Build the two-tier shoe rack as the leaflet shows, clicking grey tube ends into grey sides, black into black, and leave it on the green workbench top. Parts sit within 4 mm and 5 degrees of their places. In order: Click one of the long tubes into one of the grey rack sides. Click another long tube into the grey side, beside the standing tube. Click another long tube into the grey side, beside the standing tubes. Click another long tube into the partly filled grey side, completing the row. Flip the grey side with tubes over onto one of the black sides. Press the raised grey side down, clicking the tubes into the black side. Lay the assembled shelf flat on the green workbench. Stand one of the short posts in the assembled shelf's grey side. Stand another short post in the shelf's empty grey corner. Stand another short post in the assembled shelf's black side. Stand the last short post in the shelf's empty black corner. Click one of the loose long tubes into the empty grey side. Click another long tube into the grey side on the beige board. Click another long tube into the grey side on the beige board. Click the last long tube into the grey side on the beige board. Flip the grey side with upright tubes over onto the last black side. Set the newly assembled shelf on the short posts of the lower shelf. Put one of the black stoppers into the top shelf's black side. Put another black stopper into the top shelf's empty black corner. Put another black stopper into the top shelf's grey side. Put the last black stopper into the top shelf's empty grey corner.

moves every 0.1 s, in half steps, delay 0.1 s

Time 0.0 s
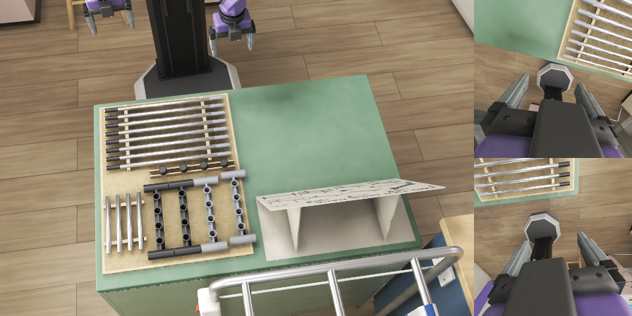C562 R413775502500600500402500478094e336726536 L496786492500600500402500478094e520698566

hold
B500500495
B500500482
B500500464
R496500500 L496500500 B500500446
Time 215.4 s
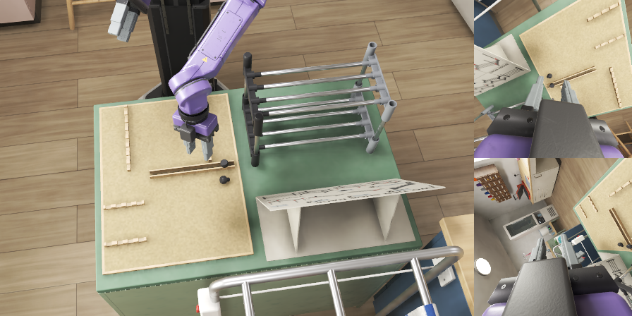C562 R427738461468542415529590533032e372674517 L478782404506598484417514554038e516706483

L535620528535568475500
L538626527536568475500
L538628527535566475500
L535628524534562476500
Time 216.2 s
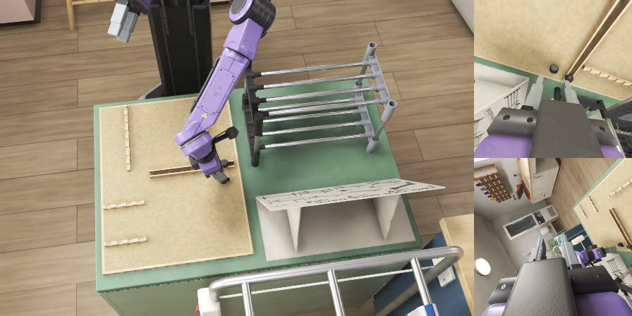C562 R427738460468542415529590533032e372674517 L488823412527596509471500596038e507734475

L502530501
L500512500498500499500
hold
hold
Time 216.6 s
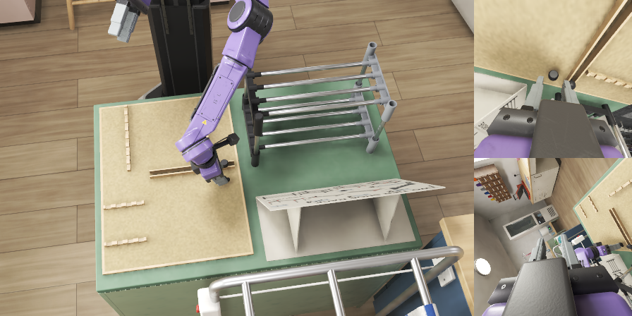C562 R427738461468542415529590533032e372674517 L488827412528596508472500596038e507738475

L500500500
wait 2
L502508501
L502518501
L502536501
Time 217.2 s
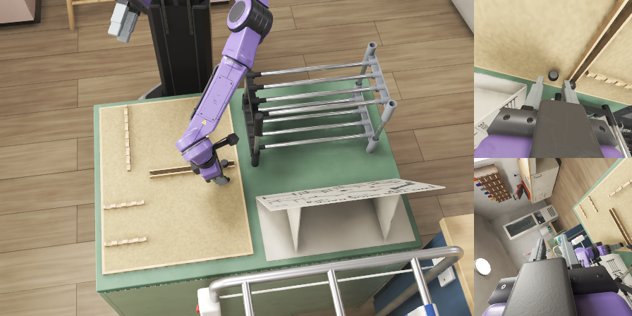C562 R427738461468542415529590533032e372674517 L489828412528596508472500596038e507738475

L502546501500498500500
L502544501
L500534500
L500520500
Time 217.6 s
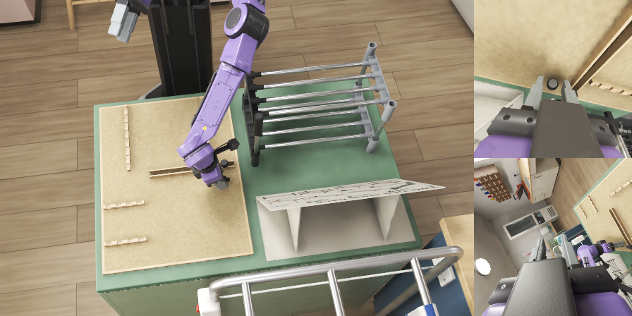C562 R427738460468542415529590533032e372674517 L489835412528596509471500596038e505744475

L500508500499500502462
hold
hold
hold
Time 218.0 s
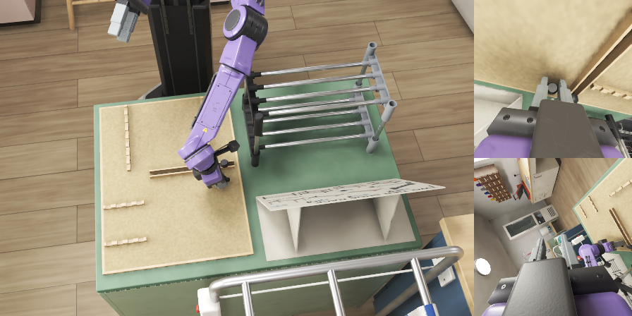C562 R427738461468542415529590533032e372674517 L489836412527596508471500596022e505745475

L500498500
L500488500
L500474500
L504448497499500502500
L509426491497502505500
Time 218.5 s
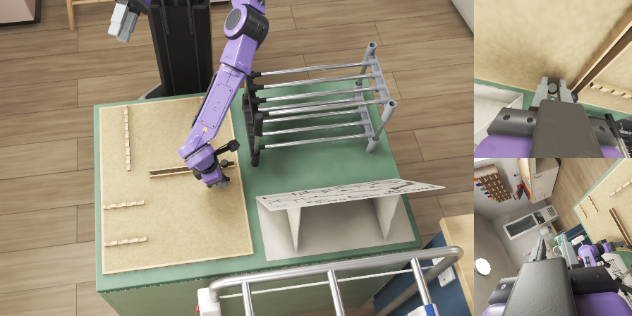C562 R427738460468542415529590533032e372674517 L489834412527596508471500596022e506741475

L523404480494506517500e566428501
L539392466490508529500e592428511
L558386453486510542500
L573384446484508552500
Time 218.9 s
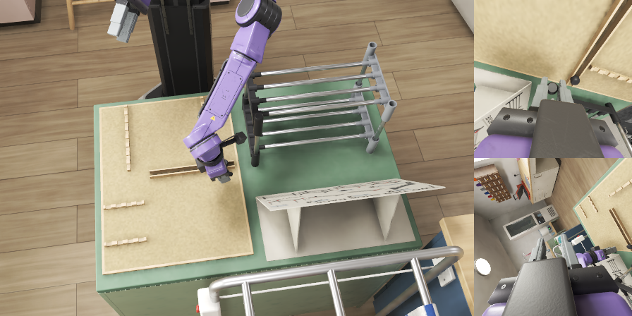C562 R427738460468542415529590533032e372674517 L493818408517598503474502597022e520729476

L586384451482504556500
L595386460484498557500
L607392476485490553500
L615400492489482550500
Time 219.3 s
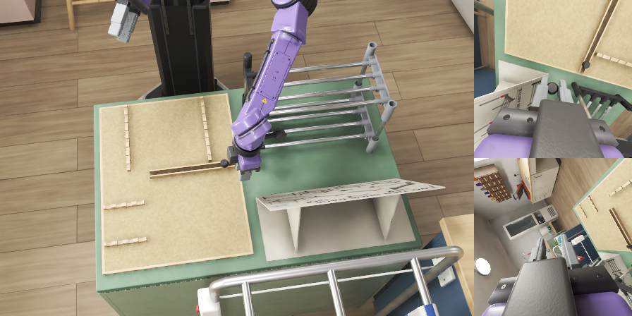C562 R427738460468542415529590533032e372674517 L508798400485599492476504597022e540724484

L623408508490472544500e606500569
L629418523490466539500
L634430536491458533500
L637440547490452529500
